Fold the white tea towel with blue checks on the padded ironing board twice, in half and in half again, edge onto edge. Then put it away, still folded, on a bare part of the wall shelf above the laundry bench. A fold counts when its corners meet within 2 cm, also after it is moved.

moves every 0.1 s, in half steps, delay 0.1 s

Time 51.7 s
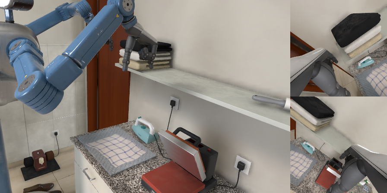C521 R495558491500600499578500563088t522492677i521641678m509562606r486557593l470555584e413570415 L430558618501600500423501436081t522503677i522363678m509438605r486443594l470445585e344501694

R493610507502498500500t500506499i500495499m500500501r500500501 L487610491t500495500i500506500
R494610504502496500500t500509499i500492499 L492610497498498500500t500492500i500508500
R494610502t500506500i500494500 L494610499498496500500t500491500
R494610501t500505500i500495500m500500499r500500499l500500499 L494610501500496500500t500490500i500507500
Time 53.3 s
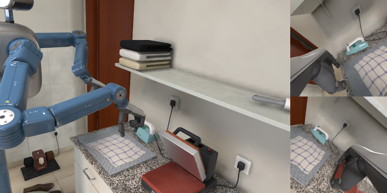C521 R488652506499600499572501569041t522523677i522608678m509562606r486557594l470556585e385602412 L426653603500600500428500430035t522472677i522394678m509438606r486443594l470444585e373554681

R468586551502498498500t500505500i500495500 L488584459t500496500i500505500e511630469
R468584551502498498500t500505500i500495500 L488584459500498498500t500495500i500505500e494658476
R468586551t499505500i499495500 L488588457498498498500t500499500i500501500e482666473
R470586551502498498500t499505500i499494500 L490586457498498498500t500494499i500505499m500500499r500500499l501500499e471662466
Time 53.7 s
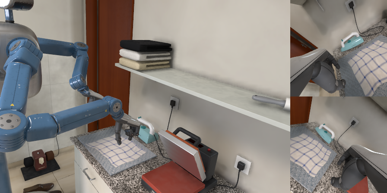C521 R483669515499600500571501571033t522528677i522603678m509562606r486557594l470556585e386606414 L425669595500600501429500430028t521468677i522399678m509438605r486443594l470444585e374575677

R470590549t500505500i500494500 L490588455500498498500t500498500i499502500m500501500r500500501l501500500e462660459
R472586547502498498500t500505500i500494500 L490584457500498498500t500496500i499504500m500500501e456650454
R473576542502498498500t500505500 L491576463i500503500m500500501r500500501e454628456
R479560536t500505499i500494499m500500499r500500499l500500499 L491560471500498496500t500497500i500505500e454606460
